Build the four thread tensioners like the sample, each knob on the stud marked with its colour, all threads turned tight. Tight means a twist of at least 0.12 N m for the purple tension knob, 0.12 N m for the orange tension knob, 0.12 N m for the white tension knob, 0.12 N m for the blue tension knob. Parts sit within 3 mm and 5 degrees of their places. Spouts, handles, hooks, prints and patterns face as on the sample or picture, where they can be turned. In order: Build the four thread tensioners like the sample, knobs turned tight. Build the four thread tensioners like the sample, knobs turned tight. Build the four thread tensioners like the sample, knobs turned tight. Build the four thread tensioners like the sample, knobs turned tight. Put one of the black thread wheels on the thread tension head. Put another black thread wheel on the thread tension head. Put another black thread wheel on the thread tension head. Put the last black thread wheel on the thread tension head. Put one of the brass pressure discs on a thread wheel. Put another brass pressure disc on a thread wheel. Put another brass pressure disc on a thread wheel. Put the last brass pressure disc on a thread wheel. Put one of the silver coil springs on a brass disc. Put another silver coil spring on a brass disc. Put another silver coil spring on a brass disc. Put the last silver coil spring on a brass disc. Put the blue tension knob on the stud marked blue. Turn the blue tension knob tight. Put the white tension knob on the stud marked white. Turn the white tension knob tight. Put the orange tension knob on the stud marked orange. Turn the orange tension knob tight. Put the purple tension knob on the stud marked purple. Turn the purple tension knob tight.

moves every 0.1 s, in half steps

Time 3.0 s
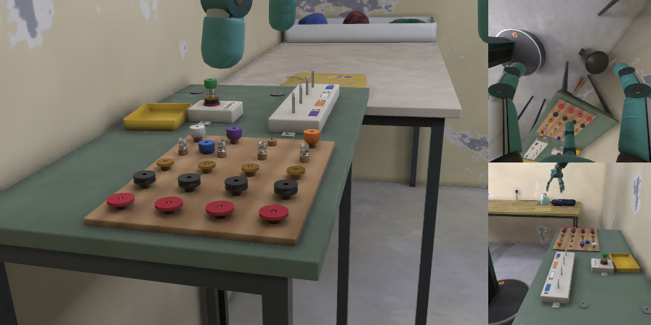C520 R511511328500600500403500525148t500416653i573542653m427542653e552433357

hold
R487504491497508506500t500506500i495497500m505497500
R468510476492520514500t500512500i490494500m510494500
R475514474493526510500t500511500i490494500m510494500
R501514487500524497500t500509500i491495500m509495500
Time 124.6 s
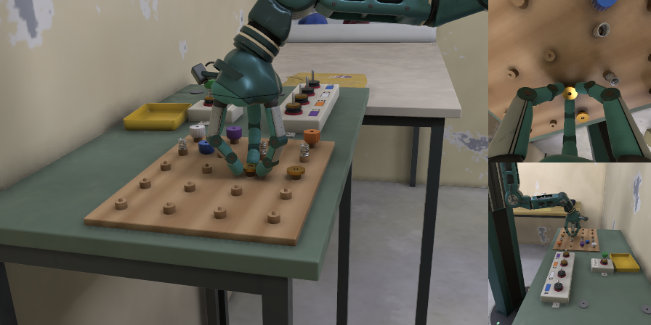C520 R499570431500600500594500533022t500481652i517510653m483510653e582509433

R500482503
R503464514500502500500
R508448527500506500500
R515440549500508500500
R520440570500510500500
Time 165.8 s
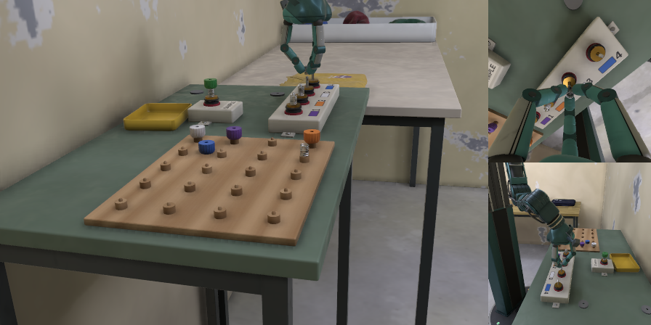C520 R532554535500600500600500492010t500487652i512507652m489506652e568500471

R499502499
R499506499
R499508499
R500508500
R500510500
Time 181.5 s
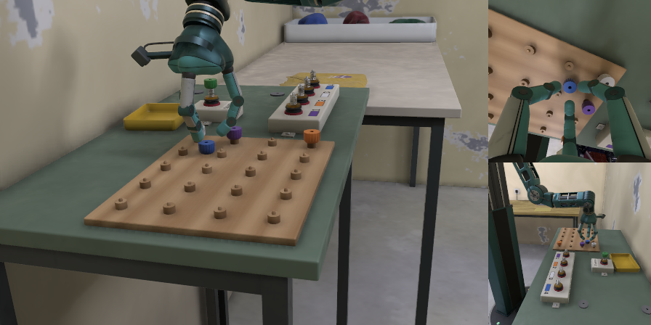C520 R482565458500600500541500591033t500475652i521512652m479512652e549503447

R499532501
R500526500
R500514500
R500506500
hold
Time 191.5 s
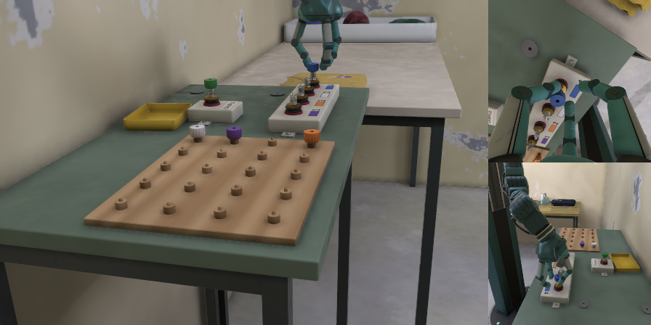C520 R541556558500600500594500466034t500475652i522513652m478513652e570490488

R479500502
R474500484
R461500486
R456502503m504497499
R462500500m506497499
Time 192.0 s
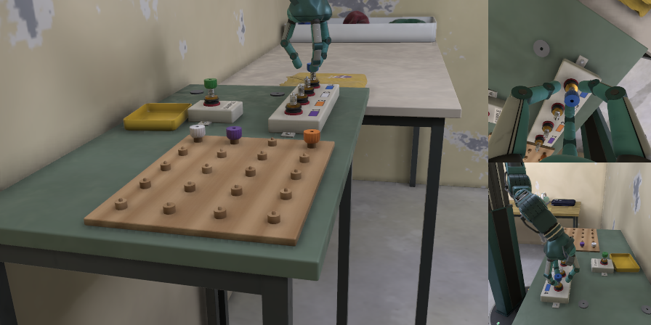C520 R534556557500600500594500467038t500475652i522513652m473516654e566489488

R475500477m508496498
R500502467
R526500475m501500500
R531500472
R518502460i496498499m498501501
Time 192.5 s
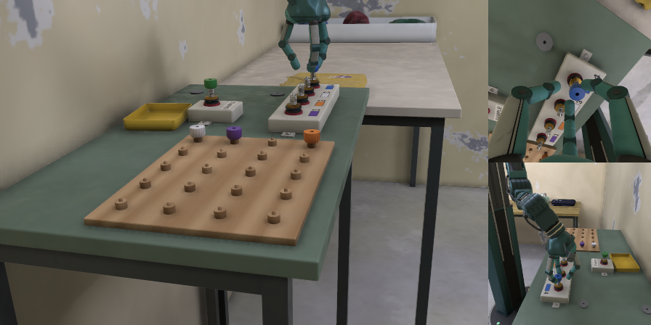C520 R535556552500600501594500466036t500475652i526515654m479512652e568494481

R520502469i494497498
R532502489i492496498
R527502514i495497499
R508500532i499500500
R509500541
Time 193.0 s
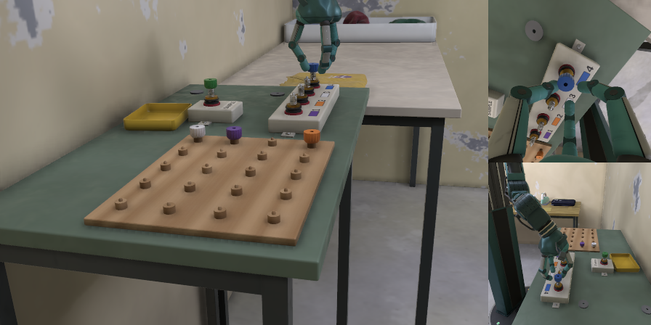C520 R539556549500600500594500467034t500473653i520512652m478513653e570495480

R527500539t500503499i502501500
R520500535t500505499
R496502534t500507498
R474500517t500505498
R466498490t500501500
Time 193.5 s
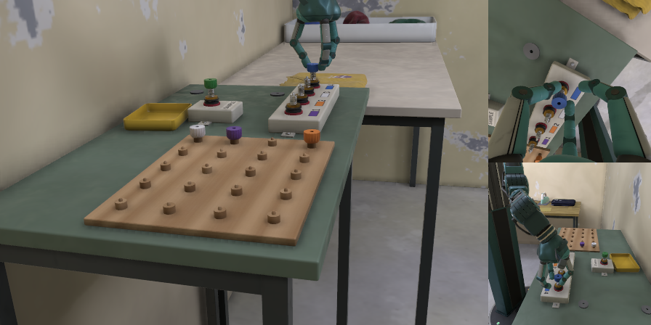C520 R541556559500600500594500466034t500476652i522513652m478513653e569488489

R461498486t500499500
R456500503m504498498
R462500500t500499500m506497498
R474500478m508496497
R500500467
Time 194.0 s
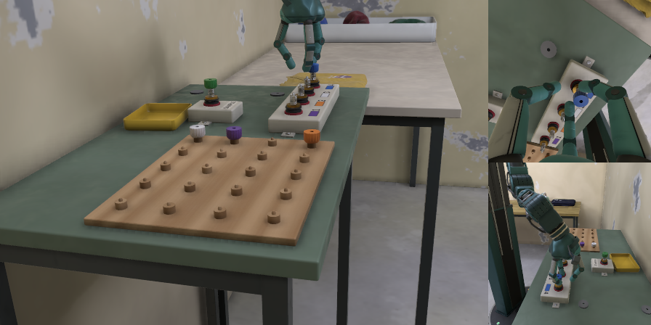C520 R531556555500600500594500466034t500475652i522513652m478513652e565490486

R526500475m501500500
R530500473i499499500m499501501
R518500460
R520500467i494497499
R532502489i492496498
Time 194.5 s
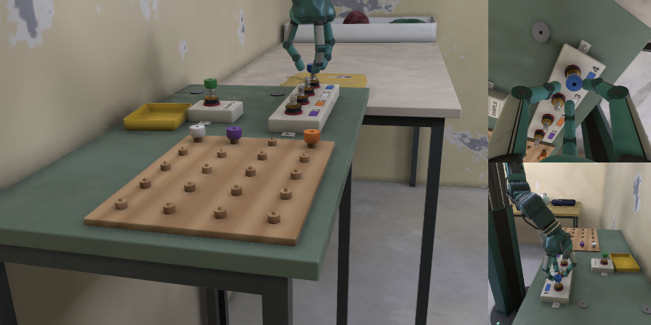C520 R537556548500600501594500466036t500475652i525514653m479512652e569496478

R529502516
R507500534i499500500
R509500541i501501500
R527500539
R522500542t500504499
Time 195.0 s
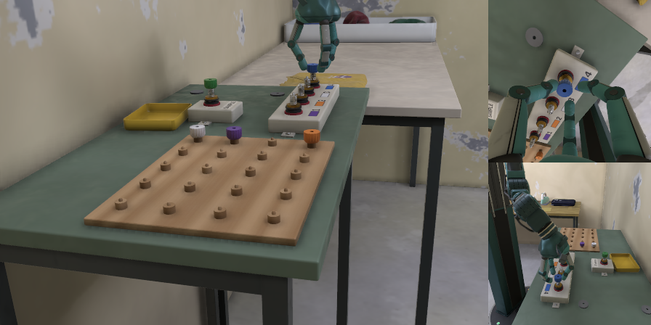C520 R540556553499600499595500467037t500469654i521512652m478512652e570493483

R502500548t500508498
R481500526t500508498
R469500493t500501500
R460500485
R447500495
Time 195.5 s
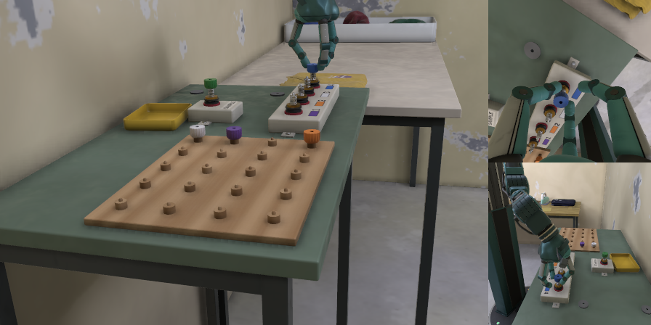C520 R540556558501600501594499466033t500476652i522512652m478513653e568489488

R442500493t500499500
R440500480
R439502474497502506500m504497498
Rm504498498
hold
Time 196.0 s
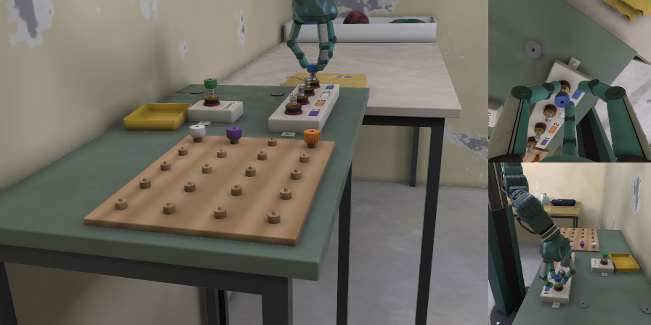C520 R539556558502600501595498469035t500475652i522512652m477514653e567489487

R481502494500500497500i501500500 B500500500
Rm504498499
hold
hold
R483500495
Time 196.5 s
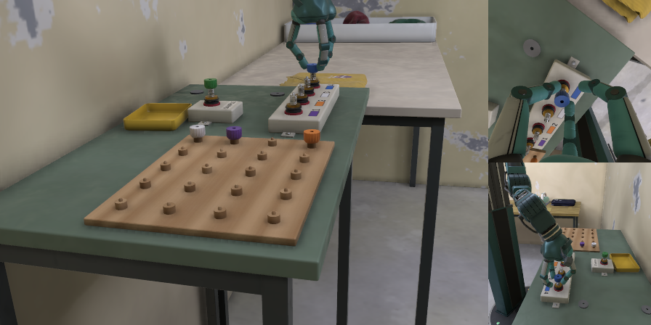C520 R539556558506600502595495471034t500475652i522513652m478513652e567489488

hold
R484502499500504503500
R484500496
R487500493
R490500496
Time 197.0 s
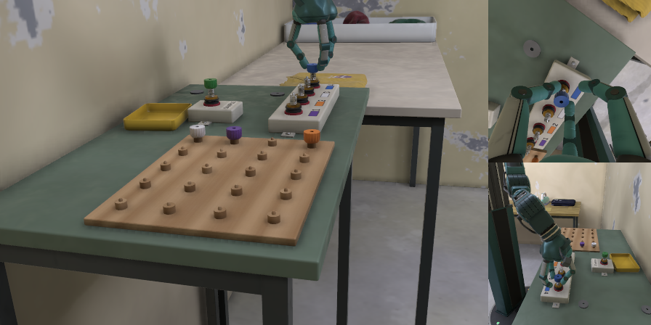C520 R540556558504600502595496470034t500475652i522513652m478513652e568489488

R491500498
R493500499m502499500
hold
R494500497m502499500
Rt500498500i501501500m501499499
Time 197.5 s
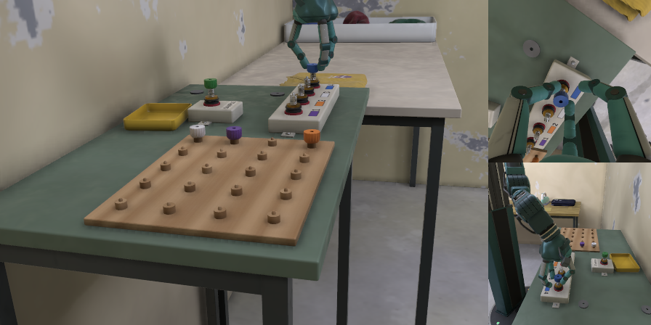C520 R540556558504600502595497469034t500475652i522513652m479512653e568489488

R495500493499500504500t500497500i502501500m499501499
R495500487496500507500i502501500m498501500
R489502482496500507500m497502500
R481502477t500501500i499500500m498501501
R478502477t500502499i497498499m501499500
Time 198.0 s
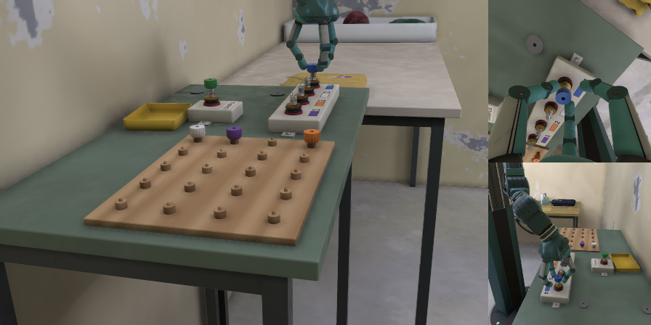C520 R538557555500600500595500469037t500472652i524514652m478513652e569491485

R485502486t500508497i489494496m511494496
Rt500500501i500500501m500500501
Rt500501500i498499500m501499500
R501500501t500497501i503501501m496502502
Rt500504501
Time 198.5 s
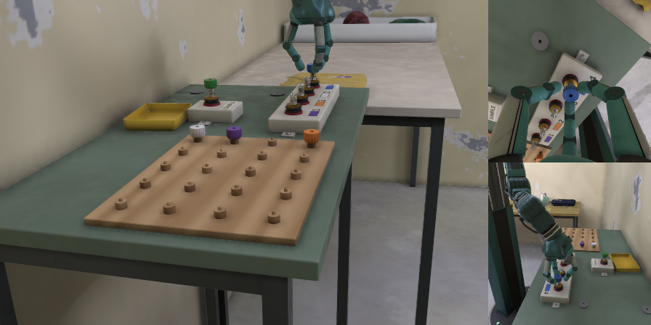C520 R537557554500600500595500469030t500475652i520512652m481511652e568492484

Rt500503501
Rt500504500
Rt500505500
Rt500503499i496498499m504498499
Rt500501500i500500501m501500500
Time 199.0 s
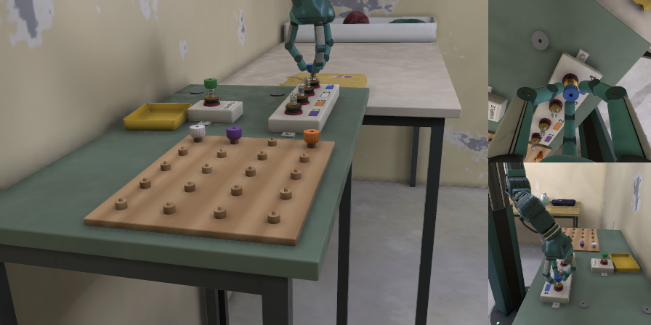C520 R537557553500600500595500469028t500481652i522513652m480511652e568492484

Ri496498500m504498500
Ri497498500m503498500
Ri495497500m504498500
Ri499499500m500500501
Rt500507497i492495496m508495496
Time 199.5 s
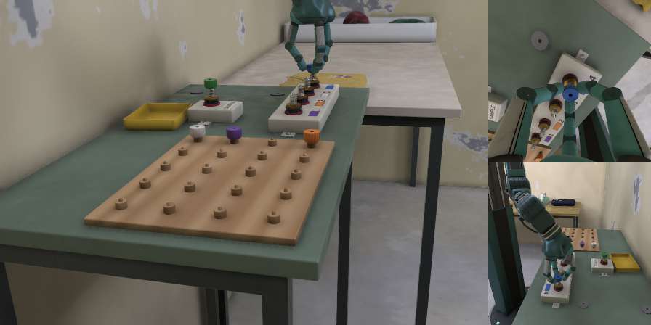C520 R537557554500600500595500469024t500480652i519511653m483510653e568492484

Rt500514493i483490490m517490490
Rt500518491i478487486m523487485
hold
R500498500500510500500t500516492
R500498500500522500500m521488487
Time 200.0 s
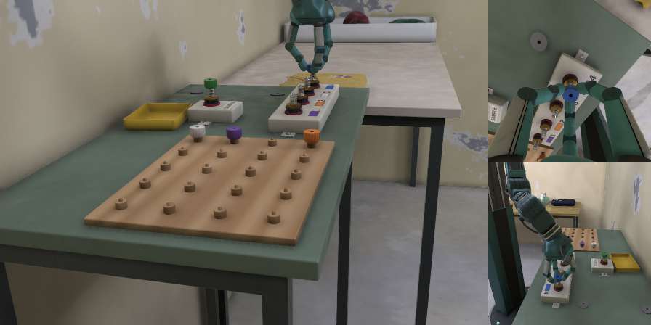C520 R537557554500600500594500465020t500483651i517510651m485509652e568492484

R500498500500538500500
R500498500500556500500
R500498500501566499500
R500498500503568500500
R501498499501562501500
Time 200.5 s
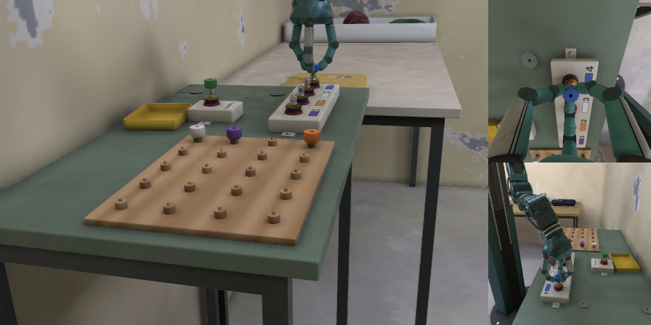C520 R537557554500600500566500424019t500483651i517510652m485509652e567496477

R501498499500550500500
R500498500500534500500
hold
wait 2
Rt500509496i484491493m514493493
Rt500502499i496498499m503498499
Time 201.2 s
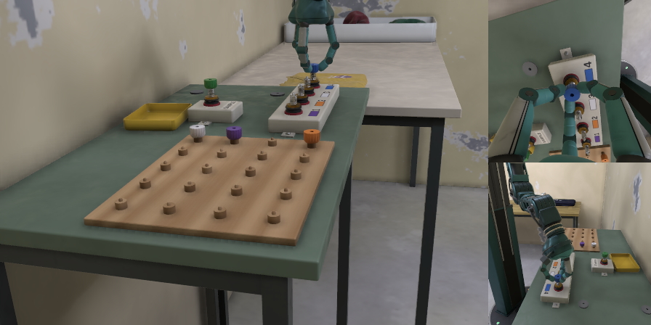C520 R536557554500600501552501414019t500485651i519511652m486508651e566497476

Rt500499500i501500500m499500500
Rt500498500m499501500
Rt500498499i501501499m499501499
Rt500498499i502501499m498501499
Rt500494500i504502500m495503500
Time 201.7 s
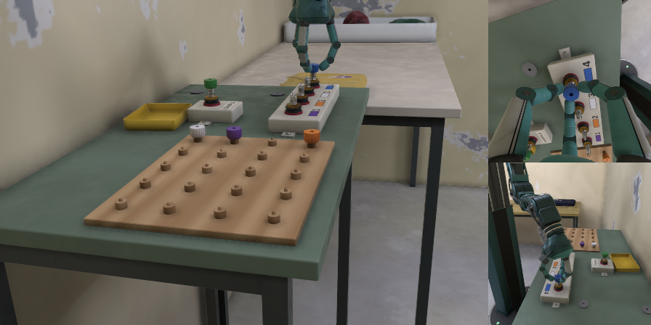C520 R536557554500600501550501413025t500481651i521512652m483510651e566497475

Rt500492501m495503501
Rt500494501i501500500
Rm497501501
R500500497i499499500
R504496498
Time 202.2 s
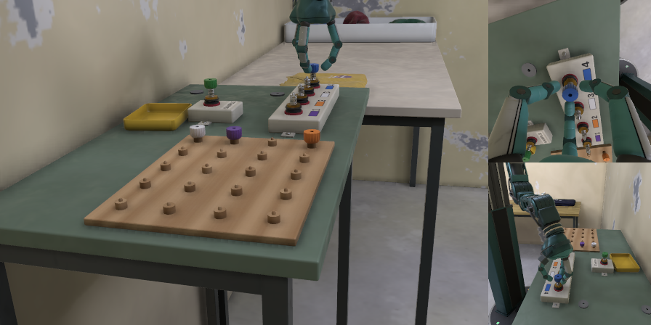C520 R537557554500600500550500413036t500474652i523514652m478513653e566497475

R507492498t500501501i498499501m501500500
R506484500t500503499i496498499m506497498
R500478497t500500501i499500500m501500500
R491474489500492500500t500501500
R482478475500486500500t500500501i501500501
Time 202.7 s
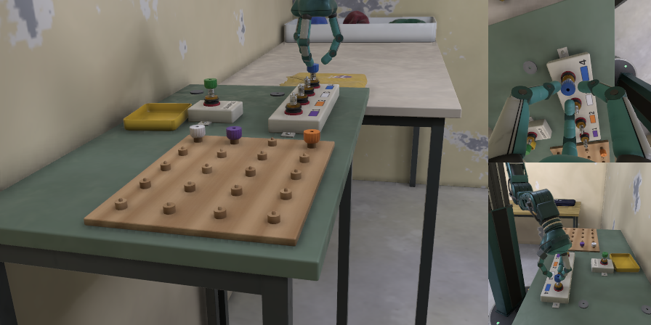C520 R537552553500600500551501414032t500475653i521512652m480512652e567498474

R470486459500480500500
R458496442499478499500
R446500429499476499500
R442500422500476500500
R441500419499476501500
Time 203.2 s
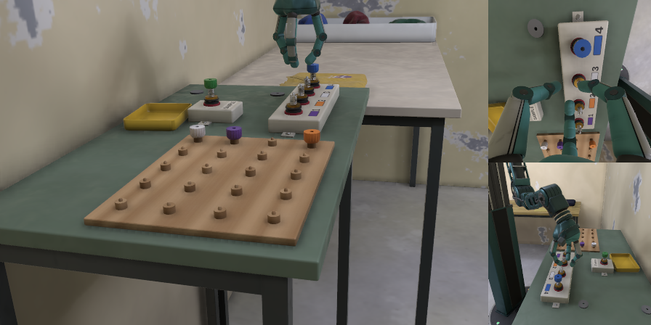C520 R525550537500600501568500426033t500475653i522513653m479512652e565502465

R441500419499476501500
R441500419500476500500
R440500420500478500500
R440500420497478500500
R440500420497476500500
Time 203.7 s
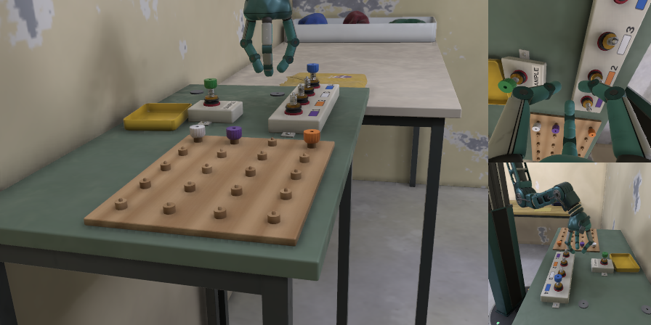C520 R509550516500600500582500442033t500475653i522513653m479512652e564505454

R441502419499476501500
R441500419499476501500
R443500420499478501500
R442500422500478500500
R440500420500476500500
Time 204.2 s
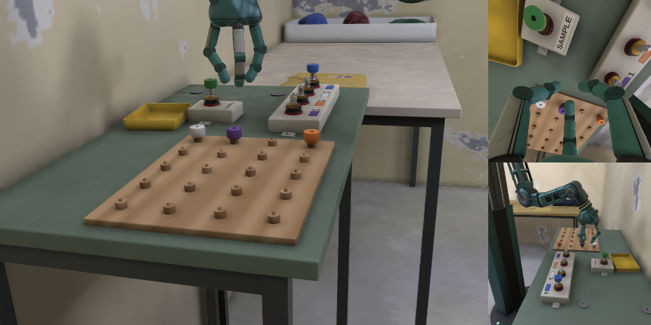C520 R494551495500600500592500461033t500475653i522513653m479512652e561506448

R442502422499476501500
R446512429499476501500
R455526440499476501500
R465540452499476501500
R474544463500478500500
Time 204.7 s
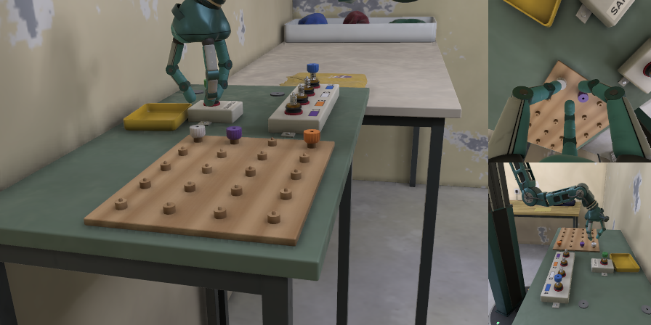C520 R480556477500600500598500483033t500475653i522513653m479512652e557506445

R483538477500482500500
R490526488499486501500
R496514496499492501500
R500506500
hold
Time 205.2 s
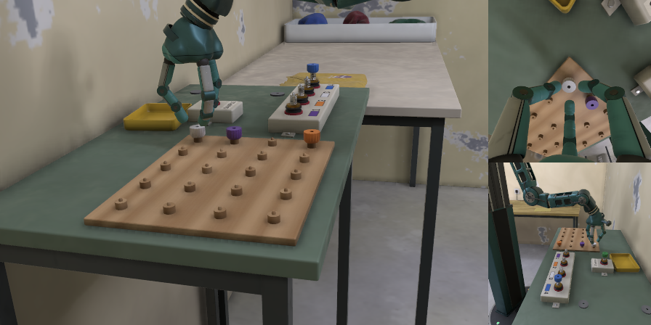C520 R478562474500600500600500493033t500475653i522513653m479512652e555505445

hold
hold
R497514500500498500500
R496528502
R496528502
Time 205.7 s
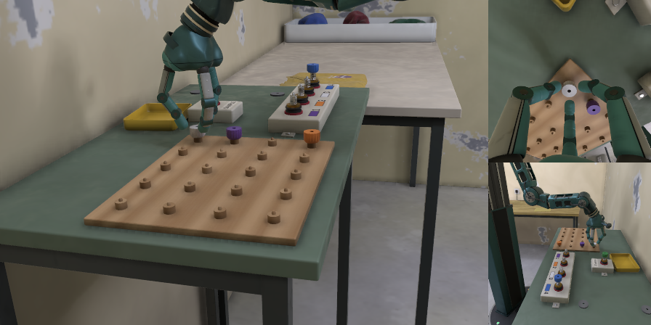C520 R477566474500600500600500494033t500475653i522513653m479512652e555505445

R499520501
R500510500
hold
hold
Rt500504500i497498500m502499500
Rt500506500i495497500m504497500
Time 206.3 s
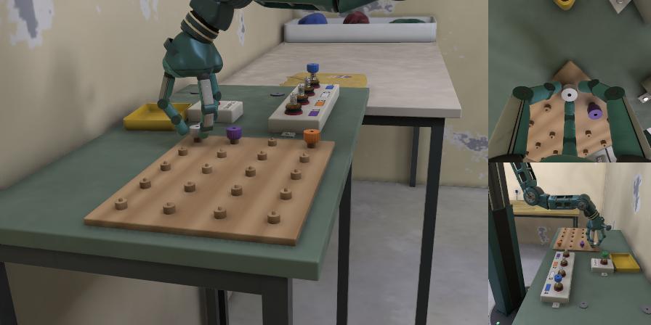C520 R477567474500600500600500494032t500476653i521512653m479512653e555505445

Ri495497500
Rt500502499i498499499m501499499
Rt500505498i494497497m505497498
Rt500507497i492496496m507496497
Rt500506498
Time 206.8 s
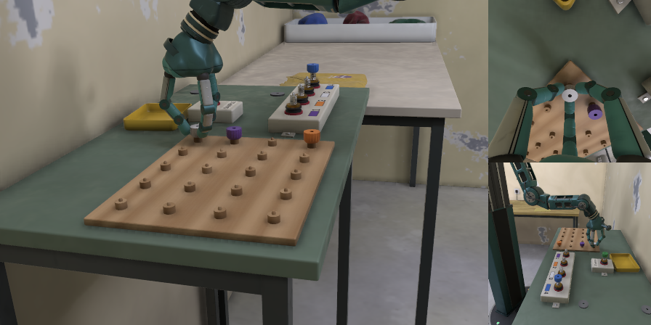C520 R477568474500600500600500494022t500481652i517510652m482510652e555505445

hold
hold
R500492500t500504498i495497498m505497498
R501484501i496498498m504498498
R507468510500494500500
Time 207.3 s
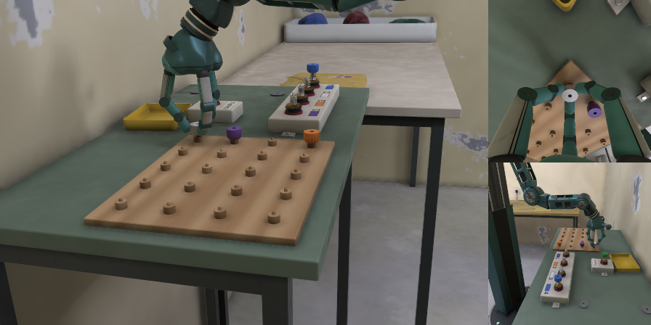C520 R477566474500600500600500494022t500482652i517510652m483510652e555505445

R518454522500486500500t500503499
R533446538500480500500i495497498
R547448552500478500500
R558458567500478500500t500504498i494497498m505497498
R564472575499478499500t500505498m506497498
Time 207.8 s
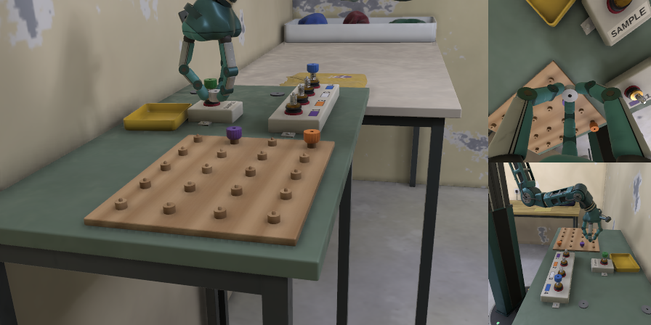C520 R485554483499600500600501509022t500481652i517510652m483510652e558505449

R568486579500476497500
R568494579501476499500i493496497
R568500579501478499500t500503499i496497498m504498498
R567500578500478500500
R568500579500476500500
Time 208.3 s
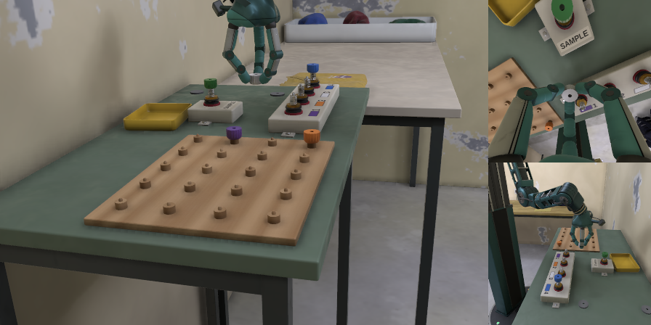C520 R506552506499600500595501532022t500481652i517510652m483510652e561504459

R568500579501476499500
R568500579500478497500
R567500578500478497500
R562500571500478500500
R555500561500476500500t500504498i495497498m505497498
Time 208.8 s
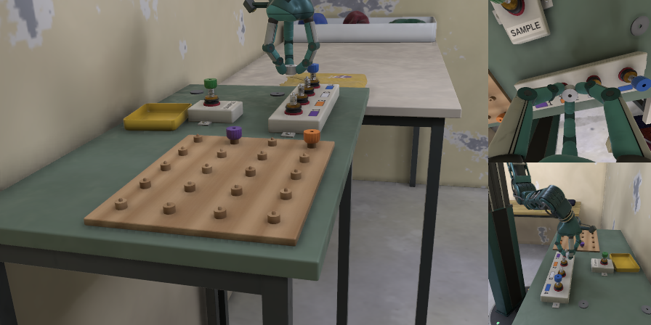C520 R522552524500600500587500549022t500481652i517510652m483510652e564498474

R543500551501476499500
R533500538501478499500i496498498m504498498
R521504525501480499500
R512508514500484500500t500503499
R505508507500490500500i495497498
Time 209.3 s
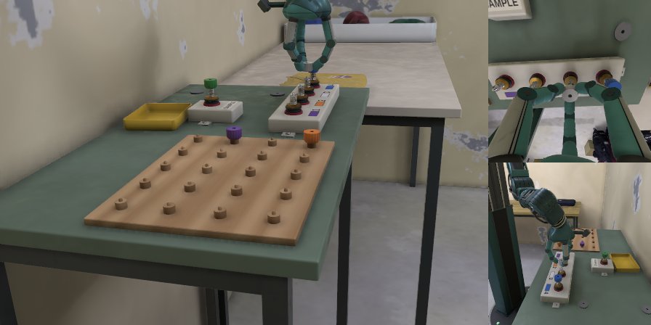C520 R532553535499600500575500566022t500482652i517510652m483510652e564492484

R501504501
hold
hold
hold
R497506500t500506498i493496497m506496498
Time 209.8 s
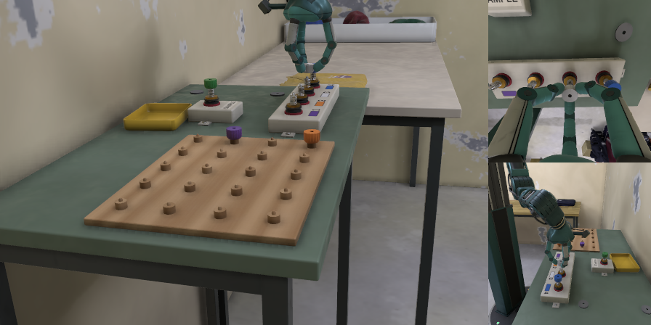C520 R532553535500600500574500568022t500481652i517510652m483510652e564491484

R497512500501502499500m507496497
R500512500501504499500
R501510499500514500500
R501506501500552500500
R501502501500590500500
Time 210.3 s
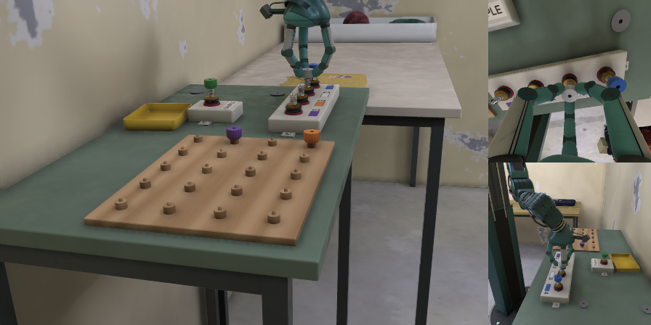C520 R532556535501600500588499547021t500482652i516509652m483510652e565493482

R503500500500610500500t500507497i492496496m508495496
R503500500500614500500i491495496m509495496
R501500499500614500500t500509496i490494495m510494495
R501500499501614501500
R501500499501614501500
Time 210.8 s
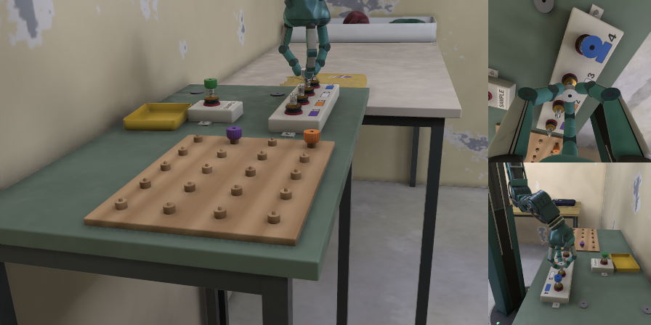C520 R532556535500600499585500448021t500482652i516509652m483510652e569502466

R501500499501606499500t500506498i492496497m507496497
R500500500501564499500t500502499i497499499m502498499
R500500500503512500500t500499500i501500500m499500500
R501500499500454500500i501501500m499501500
R501500499499412499500t500498500i501501500m499501500
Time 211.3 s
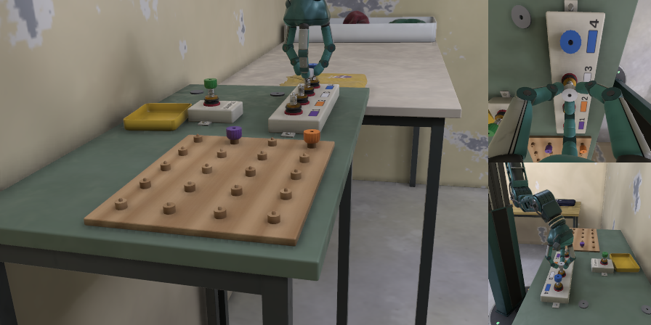C520 R532556535500600500576499435024t500480653i518510652m482510652e568504462

R500500500500390500500t500498500i502501500m498501500
R500500500500386500500
R499500501500386500500m500500499
R500498503500386500500m501500500
R500498503499386501500t500499500
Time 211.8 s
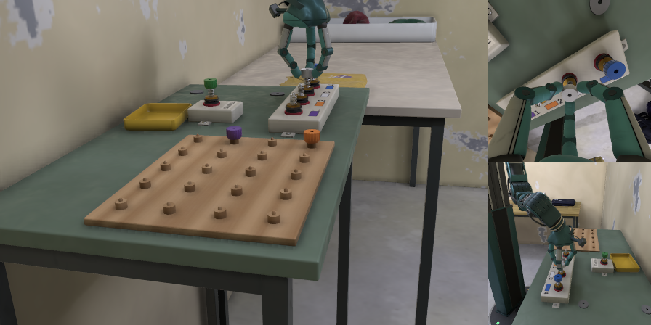C520 R532556535501600500594499533027t500478653i520511653m481511652e567497476

R499498501499394501500t500503500i497499500
R499498501499436501500t500502499i498499499
R500500500500488500500t500506498i494497497m505497498
R501500499500542500500t500501500i498499500m503499501
R501500499500580500500t500503499i497498499m503498499
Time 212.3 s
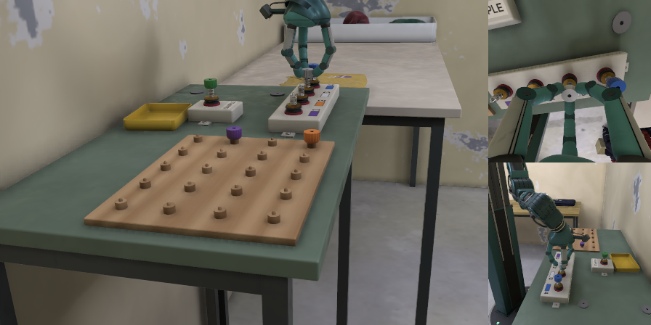C520 R532556535500600500587500549023t500480652i517510652m482510652e565493482

R501500499500596500500t500506497i493496497m506496497
R500500500500598500500t500509496i490494495m509495495
R500500500500598500500
R500500500503592500500t500506498i493496497m506496497
R499498499503558500500t500502499i498499499m502499499
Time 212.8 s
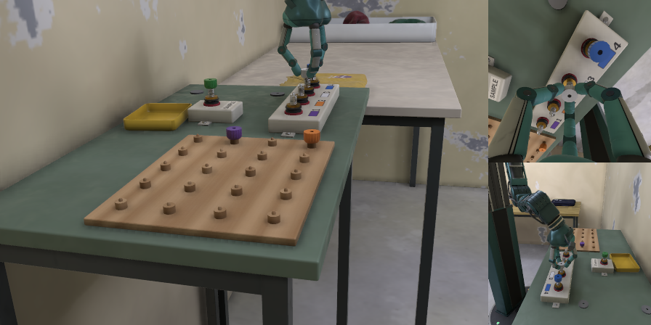C520 R532556535500600500595500467021t500481652i516509652m483510652e569501468

R499498499501522501500t500499500i501500500m499500500
R500500500t500498500i501501500
R500500500500500500500t500498500i502501500m498501500
Rt500497500i502501500m498501500
Rt500497500i502501500m498501500
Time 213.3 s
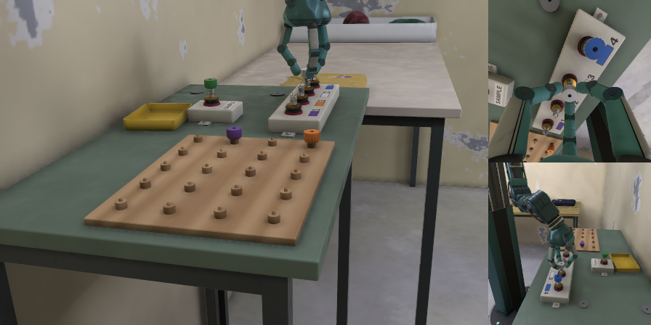C520 R532556535500600500593500464028t500478652i519511652m480511652e569502466

Rt500497500i502501500
R497500500i502501500m498501500
R479500508
R462500511t500499500
R466500501i501501500
